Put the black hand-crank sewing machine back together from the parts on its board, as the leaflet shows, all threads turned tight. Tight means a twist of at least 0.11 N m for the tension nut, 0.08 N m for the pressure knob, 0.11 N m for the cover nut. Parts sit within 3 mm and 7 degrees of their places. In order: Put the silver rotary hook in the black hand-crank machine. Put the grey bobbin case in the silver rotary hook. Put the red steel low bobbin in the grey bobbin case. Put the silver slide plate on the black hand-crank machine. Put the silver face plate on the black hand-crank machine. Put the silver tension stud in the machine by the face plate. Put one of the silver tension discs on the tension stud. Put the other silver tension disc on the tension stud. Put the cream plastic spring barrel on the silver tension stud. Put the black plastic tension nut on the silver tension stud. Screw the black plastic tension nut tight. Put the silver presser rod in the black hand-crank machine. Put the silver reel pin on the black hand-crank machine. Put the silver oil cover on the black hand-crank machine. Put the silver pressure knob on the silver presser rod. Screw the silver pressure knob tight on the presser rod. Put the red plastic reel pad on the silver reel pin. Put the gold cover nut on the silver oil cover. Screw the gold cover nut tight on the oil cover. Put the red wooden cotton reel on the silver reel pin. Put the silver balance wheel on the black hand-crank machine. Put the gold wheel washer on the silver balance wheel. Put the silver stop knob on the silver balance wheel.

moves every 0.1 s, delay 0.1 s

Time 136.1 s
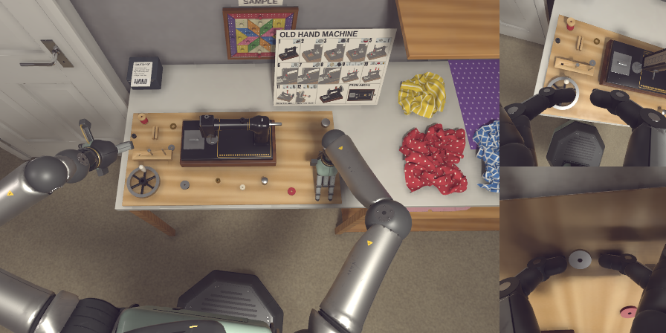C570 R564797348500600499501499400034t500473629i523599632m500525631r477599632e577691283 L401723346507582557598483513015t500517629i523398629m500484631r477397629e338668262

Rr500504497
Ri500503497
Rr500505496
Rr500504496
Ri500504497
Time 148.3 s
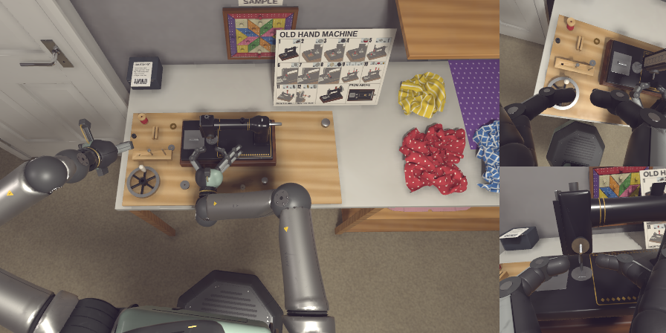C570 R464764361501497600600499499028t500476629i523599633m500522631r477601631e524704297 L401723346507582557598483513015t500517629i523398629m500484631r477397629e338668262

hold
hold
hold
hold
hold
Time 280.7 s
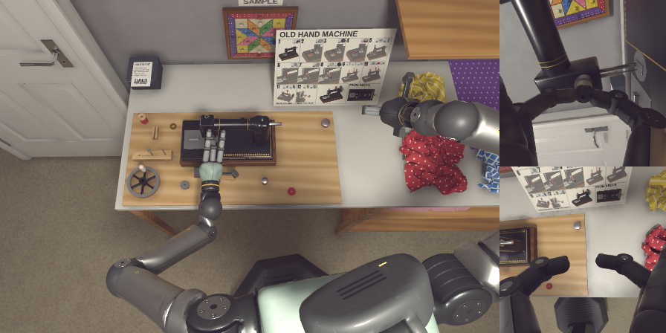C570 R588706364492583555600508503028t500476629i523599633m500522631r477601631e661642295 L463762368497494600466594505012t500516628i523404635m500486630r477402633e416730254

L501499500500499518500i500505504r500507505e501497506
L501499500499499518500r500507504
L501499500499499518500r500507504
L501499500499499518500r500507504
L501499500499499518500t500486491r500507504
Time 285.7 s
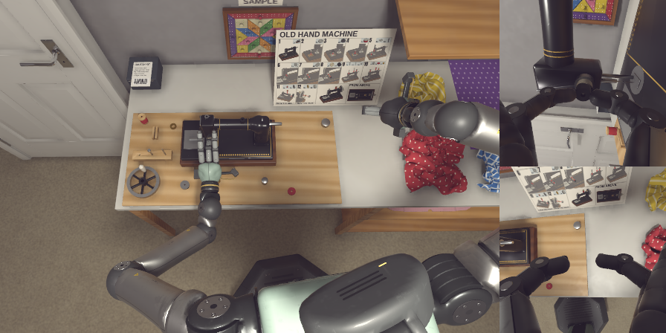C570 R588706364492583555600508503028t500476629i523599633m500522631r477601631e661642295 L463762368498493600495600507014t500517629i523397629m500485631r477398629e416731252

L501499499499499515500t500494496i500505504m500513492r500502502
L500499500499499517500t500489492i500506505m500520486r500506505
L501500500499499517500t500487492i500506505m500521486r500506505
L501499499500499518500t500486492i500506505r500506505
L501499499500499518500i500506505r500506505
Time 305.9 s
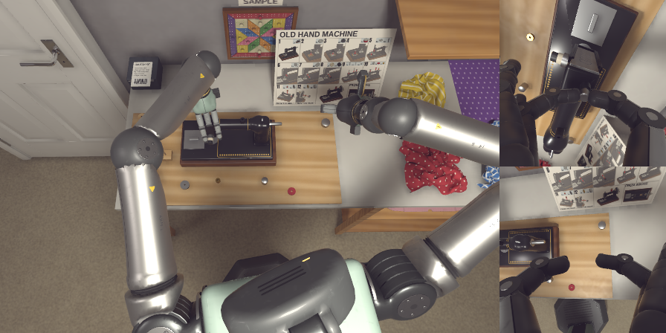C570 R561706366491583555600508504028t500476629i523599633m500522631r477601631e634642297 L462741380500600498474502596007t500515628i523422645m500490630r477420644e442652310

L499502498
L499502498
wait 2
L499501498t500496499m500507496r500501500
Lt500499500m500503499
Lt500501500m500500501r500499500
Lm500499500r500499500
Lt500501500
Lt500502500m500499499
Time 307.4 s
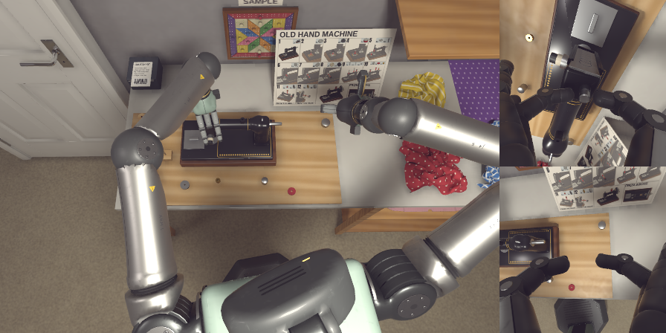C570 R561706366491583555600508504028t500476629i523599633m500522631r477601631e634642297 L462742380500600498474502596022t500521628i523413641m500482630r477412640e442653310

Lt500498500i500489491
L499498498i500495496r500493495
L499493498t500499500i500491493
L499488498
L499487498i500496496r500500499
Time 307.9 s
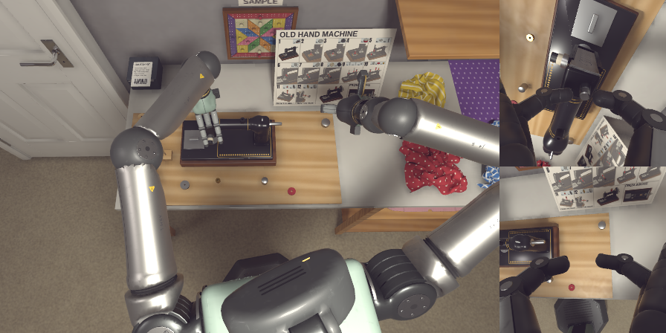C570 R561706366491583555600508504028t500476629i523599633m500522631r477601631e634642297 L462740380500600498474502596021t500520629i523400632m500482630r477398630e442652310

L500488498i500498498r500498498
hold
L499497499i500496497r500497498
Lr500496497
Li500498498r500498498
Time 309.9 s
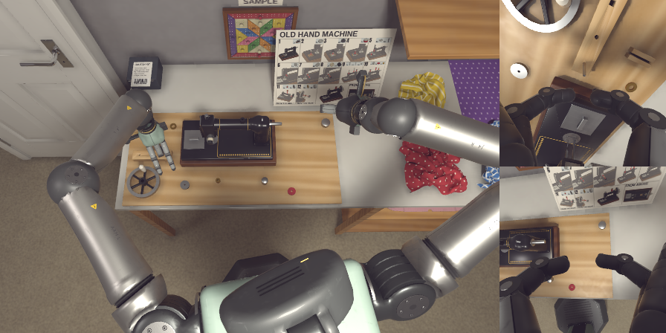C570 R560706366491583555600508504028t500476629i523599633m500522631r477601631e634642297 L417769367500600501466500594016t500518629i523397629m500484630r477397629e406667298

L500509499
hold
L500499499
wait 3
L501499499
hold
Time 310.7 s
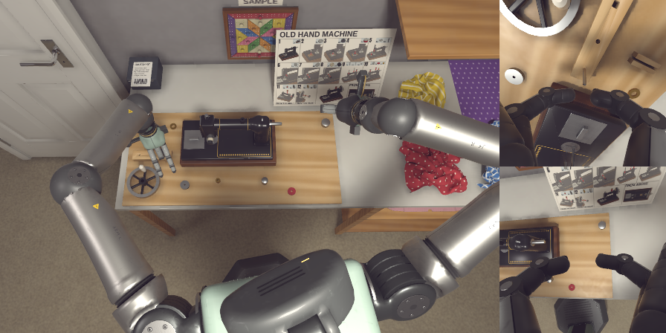C570 R561706366491583555600508504028t500476629i523599633m500522631r477601631e634642297 L417772367500600501466499594016t500518629i523397629m500484630r477397629e406670298

hold
L500499499
hold
L500499499
L500502499
L500509500499500501500
L501514500
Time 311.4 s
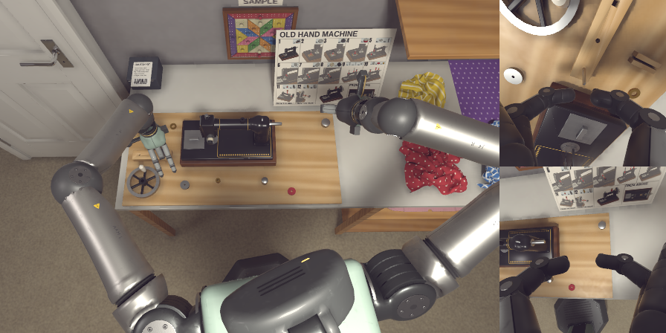C570 R561706366491583555600508504028t500476629i523599633m500522631r477601631e634642297 L417773367500600501466499594016t500518629i523397629m500484630r477397629e406670299

L501516500
L500515499
L499514499
L500511498
hold
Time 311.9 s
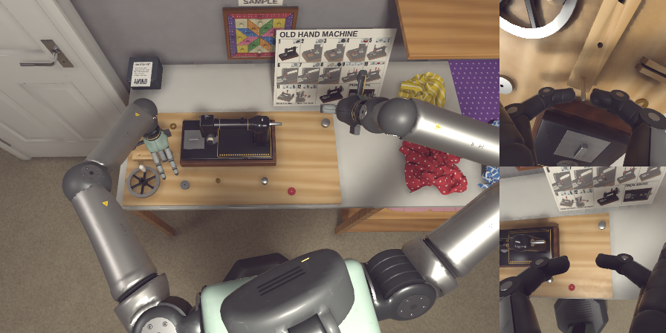C570 R561706366491583555600508504028t500476629i523599633m500522631r477601631e634642297 L417782367499600499466500594016t500518629i523397629m500484630r477397629e409675301

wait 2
Lt500498500m500502500
Lt500495500m500505500
hold
Lt500496500m500505500
Lt500496500m500505500
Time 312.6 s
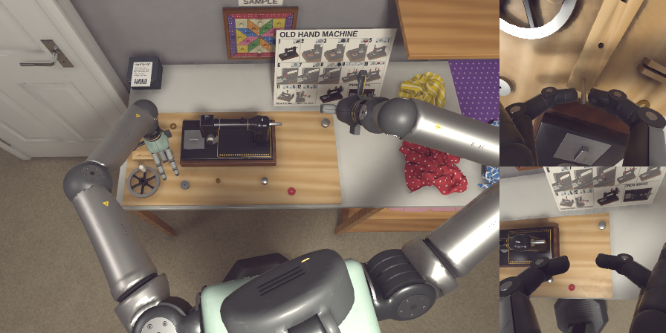C570 R561706366491583555600508504028t500476629i523599633m500522631r477601631e634642297 L418782367499600500466500594008t500514629i523397629m500488630r477397629e409676301

Lt500496500m500505500
Lt500496500m500505500
Lt500499498i500501501m500502498
Lt500497497i500505504m500507495r500505504
Lt500494494i500506505m500512491r500506505
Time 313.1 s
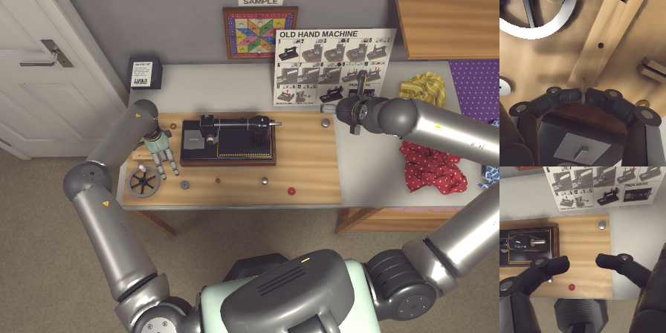C570 R561706366491583555600508504028t500476629i523599633m500522631r477601631e634642297 L418782367499600500466500594002t500511629i523397629m500492631r477397629e409676301

Lt500493495i500506505m500513492r500506505
Lt500492496i500506505r500506505
Li500506505r500506505
Li500507505r500507505
Li500507504r500507504
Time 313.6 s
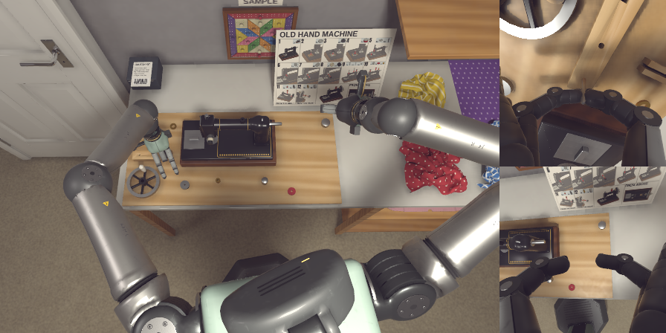C570 R561706366491583555600508504028t500476629i523599633m500522631r477601631e634642297 L418782367499600500466500594000t500510628i523406637m500493630r477406637e409676301

L500498499i500507504r500506504
L500494499i500507504m500513492r500506504
L500489499i500507504r500507504
L500485499i500507504r500504502
L500482499
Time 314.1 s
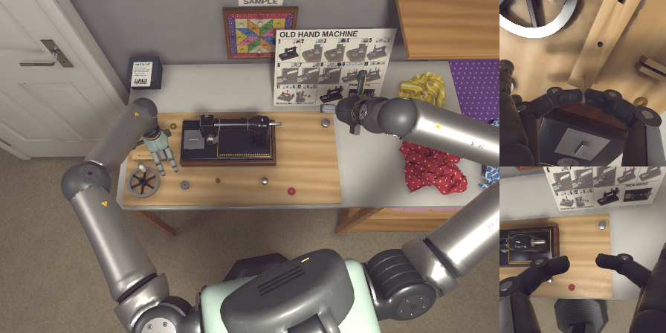C570 R561706366491583555600508504028t500476629i523599633m500522631r477601631e634642297 L418779367499600500466500594000t500510628i523417643m500493630r477417643e409675301

L499479499i500503501r500502501
L502477498
L513473497500502500500
L526467497499503500500i500501500
L538462497498504500500
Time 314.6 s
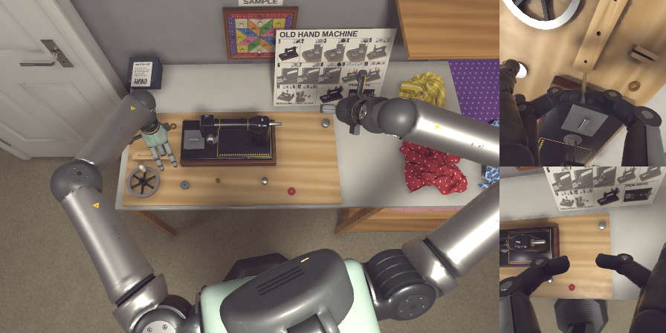C570 R561706366491583555600508504028t500476629i523599633m500522631r477601631e634642297 L421767367499600500467500595000t500510628i523421645m500493630r477419644e407668299

L546459497498505500500
L550459498498505500500
L550461499498505500500e530475510
L550464500499505500500e535474510
L552465502499505500500e540474509
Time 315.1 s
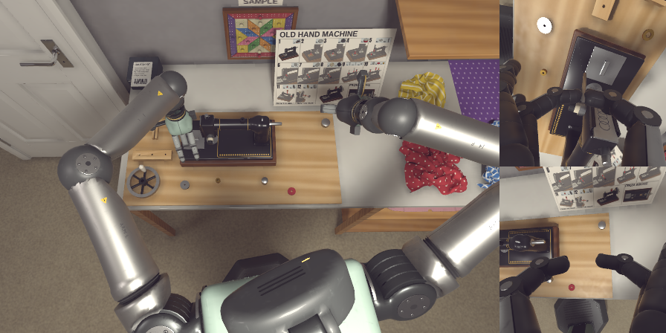C570 R561706366491583555600508504028t500476629i523599633m500522631r477601631e634641297 L446746366499600497476502597000t500510628i523422645m500493630r477419644e417655302

L554467505499505499500e546477510
L553470509500505499500e548484510
L553473514500505499500e553492511
L553476518500506499500e561494509
L549480520501508499500e566497506
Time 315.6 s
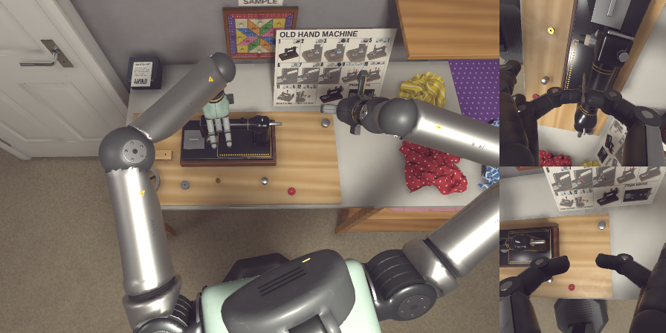C570 R561706366491583555600508504028t500476629i523599633m500522631r477601631e634642297 L476730371499600497485503599000t500510628i523422645m500493630r477419644e441644306

L542485519501510500500e563506503
L526497512501509500500
L510508505501506500500
L499509500
hold
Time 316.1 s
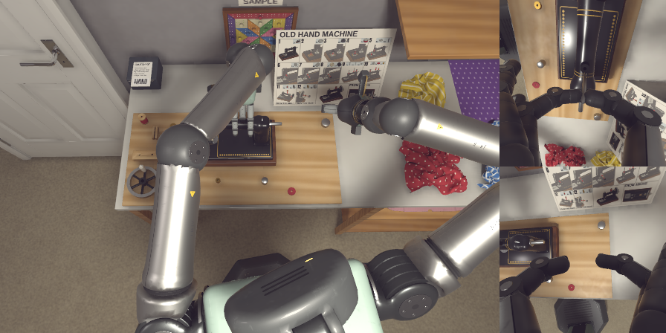C570 R561706366491583555600509504028t500476629i523599633m500522631r477601631e634641298 L492727379498600497499503600000t500510628i523422645m500493630r477419644e466646308

hold
hold
hold
hold
L498500498
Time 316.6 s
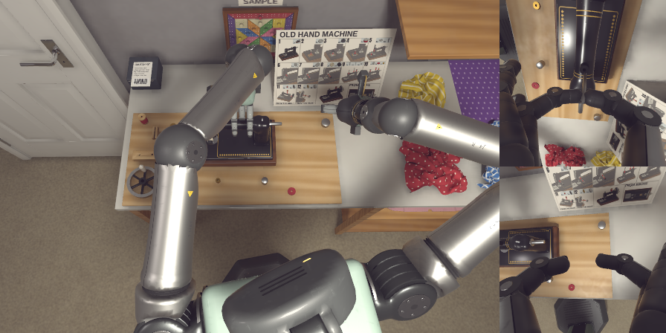C570 R561706366491583555600509504028t500476629i523599633m500522631r477601631e634642297 L492728379499600498499502600000t500510628i523422645m500493630r477419644e465646308

hold
L498500497
hold
hold
hold
L499501499499500500500
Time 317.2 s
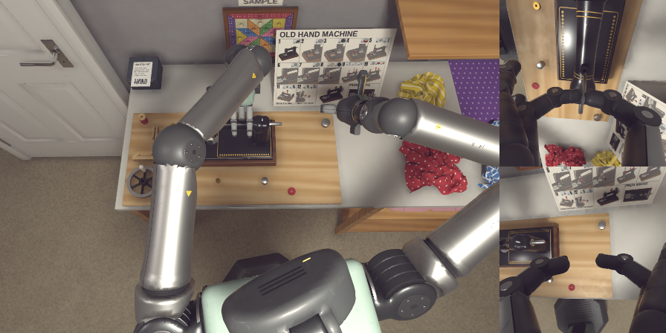C570 R561706366491583555600508504028t500476629i523599633m500522631r477601631e634642297 L491728378499600498499502600000t500510628i523422645m500493630r477419644e465646308

L499503499498500501500
L501504498
L501504498499500501500
L500504498
L499503498
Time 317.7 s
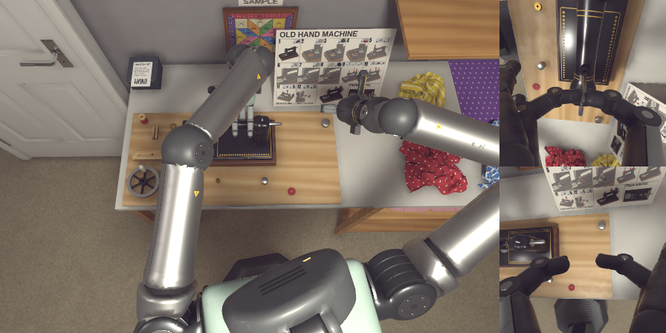C570 R561706366491583555600509504028t500476629i523599633m500522631r477601631e634642297 L492730379498600495499505600000t500510628i523422645m500493630r477419644e468648309

L498502498
hold
L499501498
L499501498
L499501498
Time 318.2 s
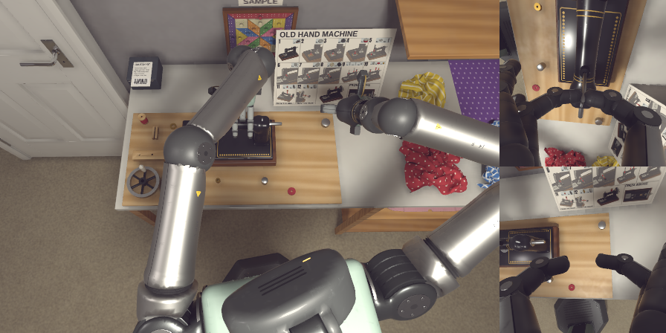C570 R561706366491583555600508504028t500476629i523599633m500522631r477601631e634642297 L492731379497600495499505600000t500510628i523422645m500493630r477419644e469649309

L499501498
L499501498
L499501497
L499502497
L498504498
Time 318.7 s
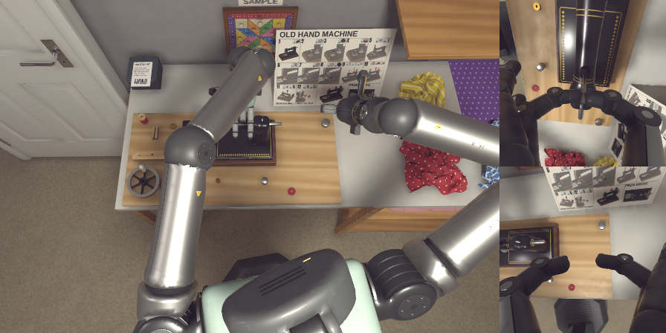C570 R561706366491583555600509504028t500476629i523599633m500522631r477601631e634642297 L492732379497600495499505600000t500510628i523422645m500493630r477419644e469650309

L498504498
L499503498
L499502498
L499502498
L499502498
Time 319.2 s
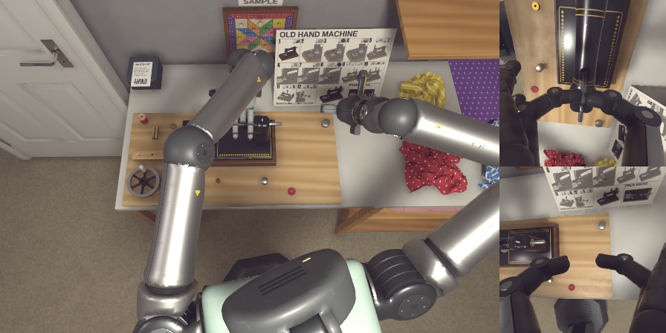C570 R561706366491583555600508504028t500476629i523599633m500522631r477601631e634642297 L492734379497600495499505600000t500510628i523422645m500493630r477419644e468651310

L499503497
L499499498
hold
hold
hold
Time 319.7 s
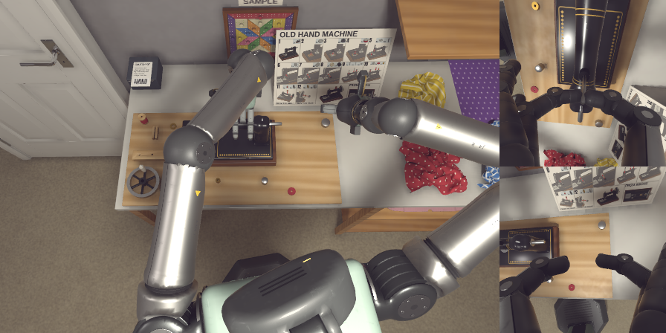C570 R561706366491583555600508504028t500476629i523599633m500522631r477601631e634642297 L492734379497600495499505600000t500510628i523422645m500493630r477419644e468651310

hold
hold
Lt500494496
L498500498t500497498m500506496
Lt500501500m500501500
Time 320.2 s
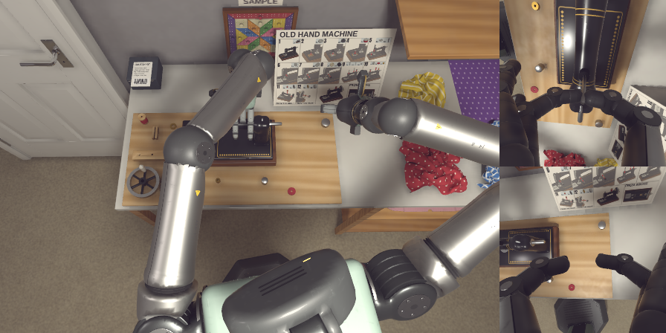C570 R561706366491583555600508504028t500476629i523599633m500522631r477601631e634642297 L492734379497600495499505600000t500510628i523422645m500493630r477419644e468651310

Lm500499500
Lt500501500
Lt500501500m500499500
Lt500502500i500498499m500498500r500499499
Lt500506500i500495498m500494500r500496498
L499499497t500506500i500488494m500493500r500487492
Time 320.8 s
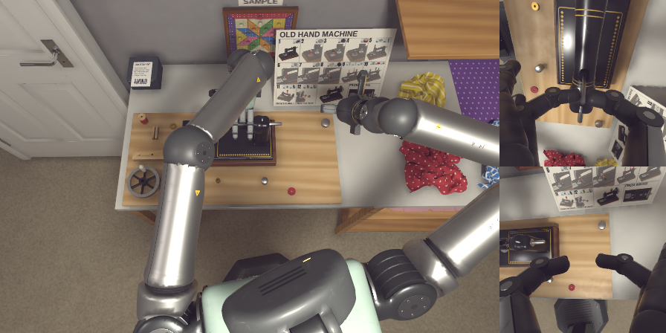C570 R561706366491583555600509504028t500476629i523599633m500522631r477601631e634642297 L492734379497600495499505600005t500513629i523422644m500490630r477419644e468651310

Lt500504500i500486492m500495500r500486492
Li500487492r500488491
Li500488491r500490492
Li500491493r500492494
L499495498i500493494r500494495
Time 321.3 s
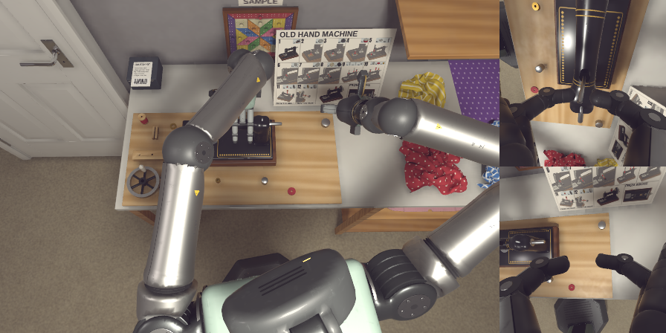C570 R561706366491583555600508504028t500476629i523599633m500522631r477601631e634642297 L492734379497600495499505600015t500517628i523404634m500484630r477402633e468651310

L499489498
L499485498i500497498
L499484498r500499499
L499488498
hold
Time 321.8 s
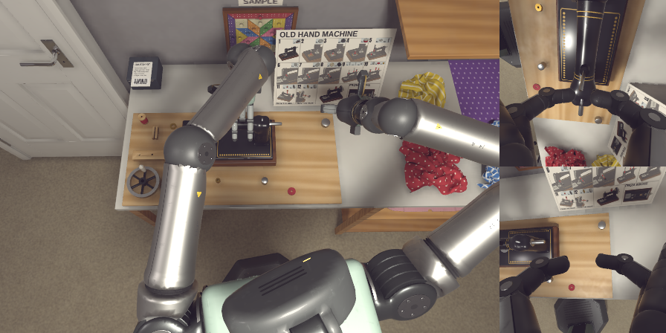C570 R561706366491583555600508504028t500476629i523599633m500522631r477601631e634642297 L492728379497600495499505600016t500518629i523397629m500484630r477398629e469648309

hold
hold
B501504500
B502515500
B505529499
B507541499
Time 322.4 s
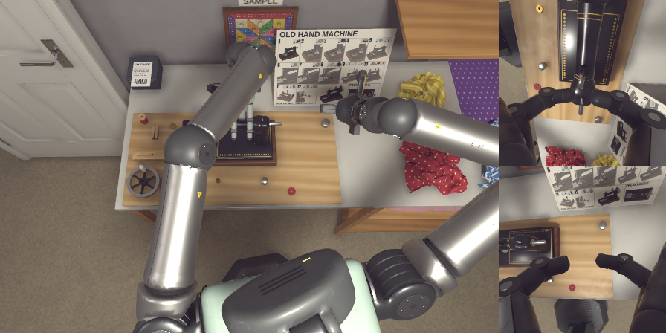C570 R560707366490583555600509504028t500476629i523599633m500522631r477601631e631641297 L491728379497600495499505600016t500518629i523397629m500484630r477398629e467648308

B508551499
B509558499
B510558499
L503499497 B510557499
B508550499
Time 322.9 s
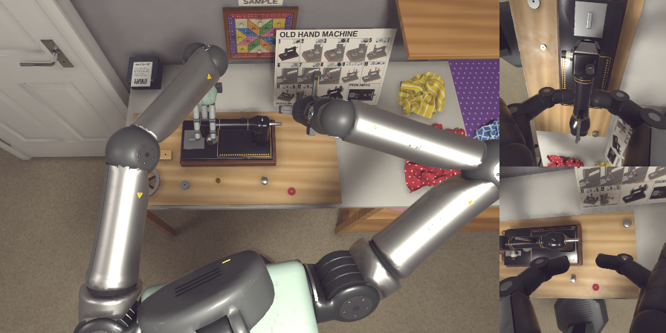C570 R530706365491583555600508504028t500476629i523599633m500522631r477601631e604641297 L461728379498600495499505600016t500518629i523397629m500484630r477398629e439648308

B507542499
B505529499
B502516500
hold
hold
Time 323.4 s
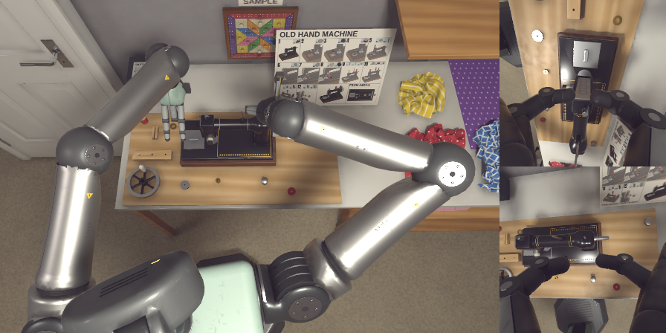C570 R510706365492583555600508503028t500476629i523599633m500522631r477601631e585642296 L441728379498600495500505600016t500518629i523397629m500484630r477398629e420648308

hold
hold
hold
hold
hold
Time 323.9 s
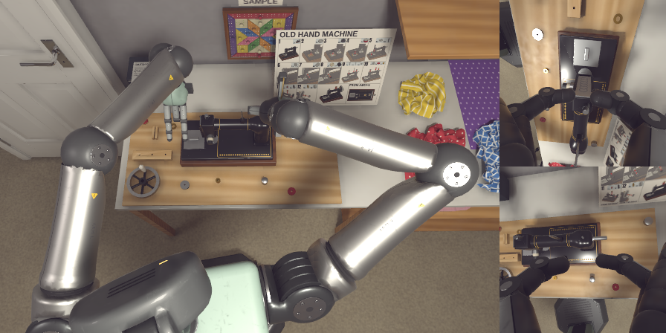C570 R512706365491583555600509503028t500476629i523599633m500522631r477601631e585641296 L443728379497600495500505600016t500518629i523397629m500484630r477398629e420648308

hold
hold
R498501498 L498498497
R489508495498501500500t500496500m500504499 L490493493
R479518492496502500500t500493500m500507499 L481486487
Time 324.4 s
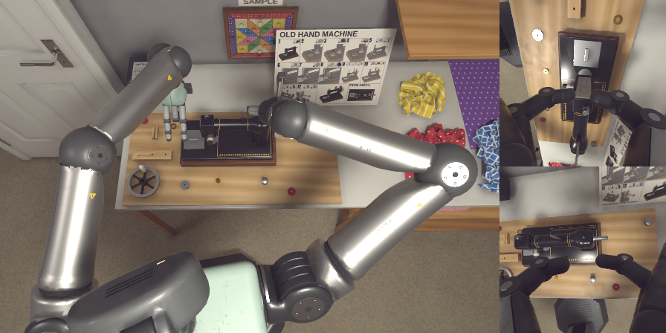C570 R512707365491583555600509503028t500476629i523599633m500522631r477601631e585642296 L443728378497600495500505600016t500518629i523397629m500484630r477398629e420648308

R469528489495502501500t500494500m500506500 L472478480501499499500
R461537486493503501500 L466472475501498499500
R458541484491504501500 L462468472501498499500
R457542485491504501500e454502534 L461467471501498500500e460469475
R458543486491504501500e452506532 L462467472501498500500e466470471
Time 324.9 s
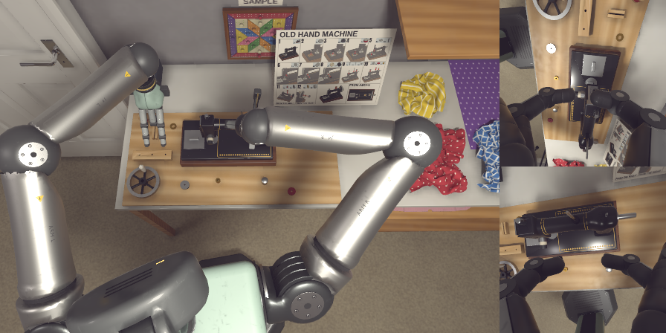C570 R495723359493589545599510497040t500470628i523599633m500528631r477601631e569640310 L428716368498600497497503600016t500518629i523397629m500484630r477398629e398634302

R458544485491504501500e449512531 L462466471501498500500
R457544485491504501500 L461466471501498499500
R456542485491505500500 L461468472500498499500e475479469
R456543484490505500500 L464470474500498500500e484479468
R456542484490505500500 L469473478e488484472
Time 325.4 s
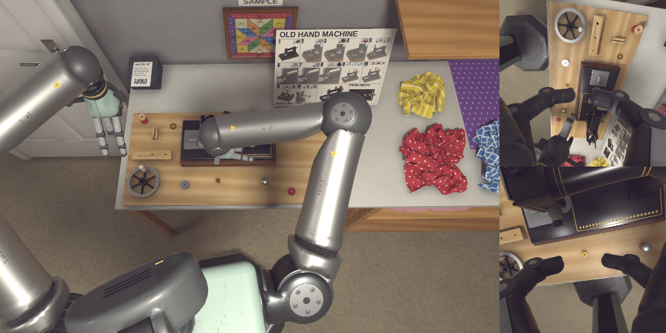C570 R472748352496595530599509486041t500470629i523599633m500528631r477601631e541647326 L407698354499600500494500600016t500517629i523397629m500484630r477398629e378619284

R457542483490505500500 L478479483500499500500e491490481
R458541483491506500500 L486487489
R457542482490506500500 L493493494
R459540483490506499500
R467537485490506499500
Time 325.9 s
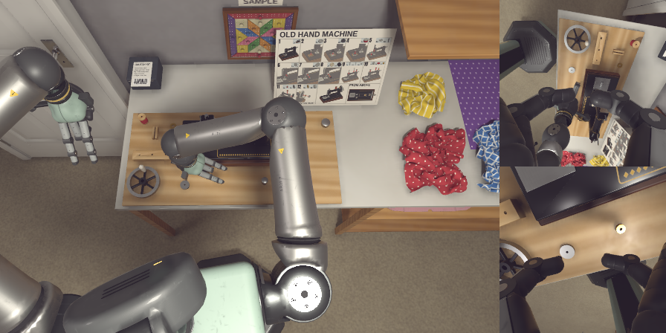C570 R448771343499599512597504475041t500470629i523599633m500528631r477601631e514664333 L396689346500600500492500600016t500517629i523397629m500484630r477398629e372613273

R476535487491506499500
R489527493 L502499498
R497521497499501501500
R501511499
R502504499
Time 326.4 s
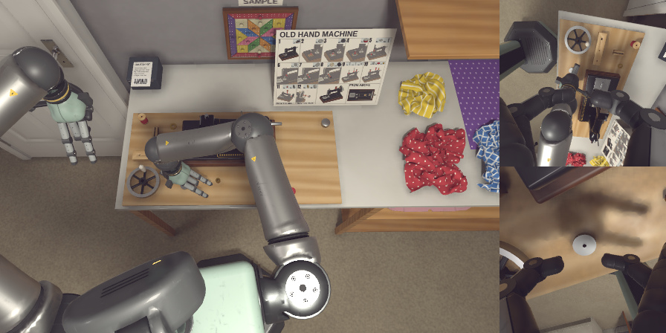C570 R437788338501600500594499467041t500470629i523599633m500528631r477601631e500678332 L396689346500600500492500600016t500517629i523397629m500484630r477398629e373613273

hold
hold
hold
hold
R502499500 L503499499
hold
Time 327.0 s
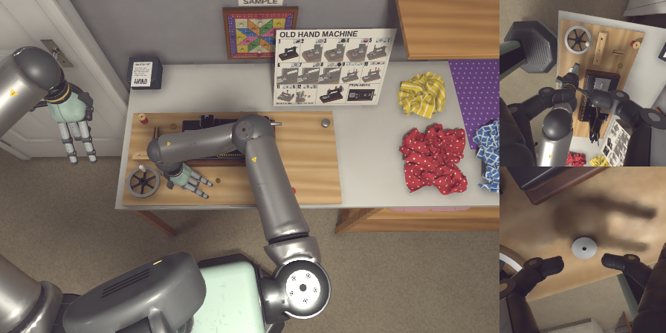C570 R437789338500600500594500467041t500470629i523599633m500528631r477601631e500679332 L396689346500600500492500600016t500517629i523397629m500484630r477398629e373613273

L503499500
R501499500
hold
hold
R501503497 L501499498
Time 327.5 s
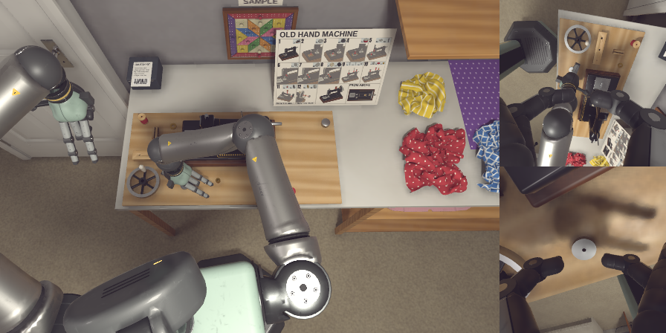C570 R437789338500600500594500467041t500470629i523599633m500528631r477601631e501679332 L396689347500600500492500600016t500517629i523397629m500484630r477398629e373613274

R502508496
R503511496
R503511497
R502510498
R501508499
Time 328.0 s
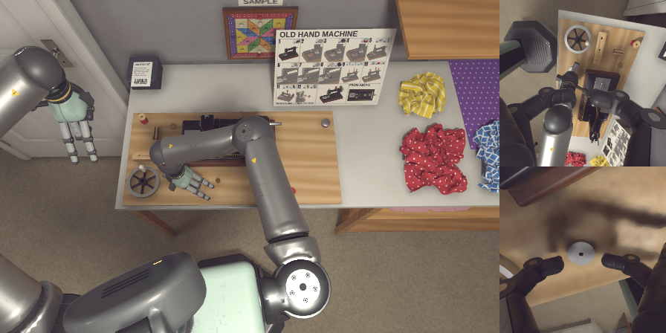C570 R438794337500600500594500467041t500470629i523599633m500528631r477601631e500682332 L396689346500600500492500600016t500517629i523397629m500484630r477398629e373613274

R501505499
R501501499
hold
hold
Rt500505500m500496500r500502498
Rt500506500m500495500
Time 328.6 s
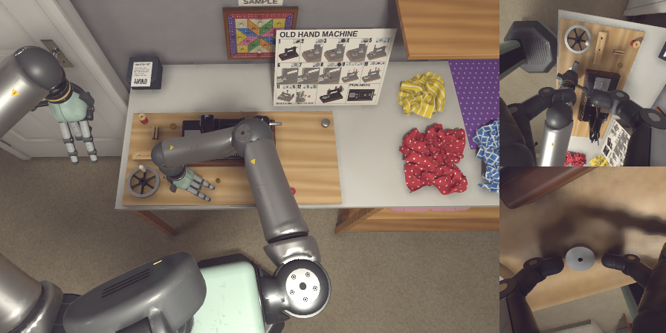C570 R438796337500600500594500467041t500470629i523599633m500528631r477601631e500683332 L396689346500600500492500600016t500517629i523397629m500484630r477398629e373613274

Rm500495500
Rt500504500m500495500
Rt500498500m500495500
Rt500497500m500495500
Rm500495500
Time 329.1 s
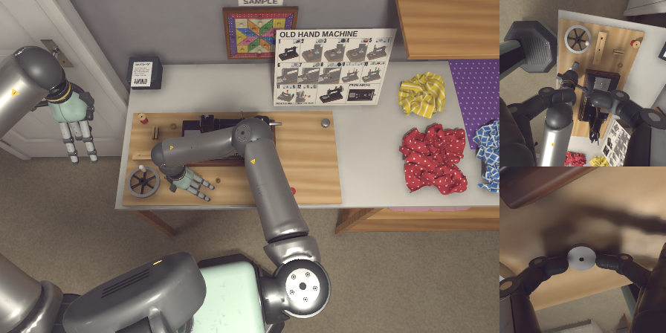C570 R438796337500600500594500467029t500474629i523599633m500521631r477600631e500683332 L396689346500600500492500600016t500517629i523397629m500484630r477398629e373613274

Rt500501500i500504497m500498499r500502498
Rt500504499i500502499m500496498r500500499
Ri500498501r500497502
Rt500505499i500495504m500495498r500496503
Ri500495504r500497502
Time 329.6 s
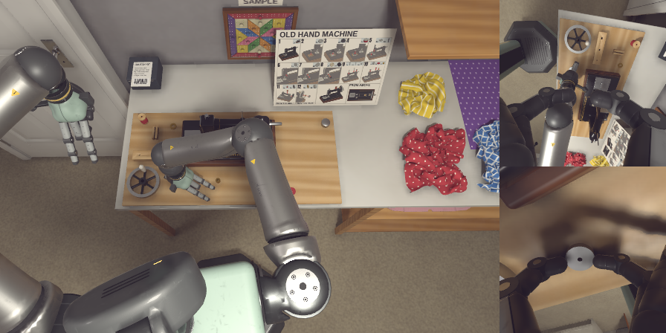C570 R438796337500600500594500467027t500474629i523597634m500519630r477595635e500683332 L396689346500600500492500600016t500517629i523397629m500484630r477398629e373613274

Ri500498501r500499501
hold
Rr500501499
Ri500502498r500501499
Ri500503498r500502499
hold
